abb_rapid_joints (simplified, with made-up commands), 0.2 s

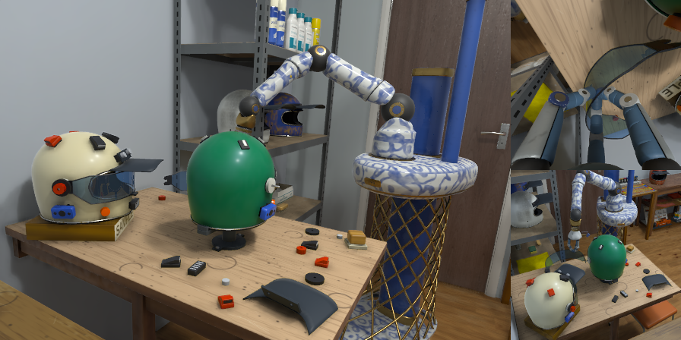R joints 64 56 40 90 130 -40 -156, 518 -339 137, 18 -10 -98, 87 -45 21, 0, tips 0 -9 146, 5 4 146, -5 4 146. Torso joints 588. Base. Camera 1253 650 429, -63 -74 -21, -77 64 5
MoveAbsJ [64.0,55.7,40.3,90.1,129.7,-39.7,-155.7], v10, fine, tool0;
g_MoveTo 0.0;
Set_thumb [0.0,-9.1,145.8];
Set_index [5.4,4.3,145.8];
Set_middle [-4.9,4.1,146.2];
Set_torso [587.9];
Set_base [0.0,0.0,0.0];

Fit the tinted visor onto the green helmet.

MoveAbsJ [64.0,55.6,40.2,90.3,129.7,-39.6,-155.5], v10, fine, tool0;
g_MoveTo 24.7;
Set_thumb [0.0,12.9,131.6];
Set_index [-20.6,-12.0,123.4];
Set_middle [21.2,-12.1,122.9];
Set_base [0.1,-0.2,0.0];
